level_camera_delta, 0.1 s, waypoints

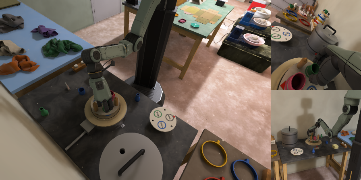R -107 644 417, 0 100 0, 37 0 -93, 48, tips 19 22 149, 31 88 150, 8 89 150, -13 51 69. Base. Camera 816, 6 78 63, 100 -8 0

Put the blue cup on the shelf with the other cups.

R500500500500501500507t500498500i500504500m500504500r500498506 B501500500
